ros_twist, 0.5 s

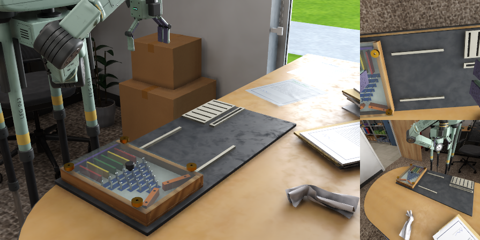R 476 146 314, 0 0 -100, 0 100 0, 120. Base. Camera 1485 -717 668, -65 64 -42, 71 71 -1

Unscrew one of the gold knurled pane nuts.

twist: {linear: {x: 0.000, y: 0.000, z: 0.000}, angular: {x: 0.00, y: 0.00, z: 0.00}}
gripper: {position: 0.120}
cmd_vel: {linear: {x: -0.007, y: 0.167}, angular: {z: -0.406}}
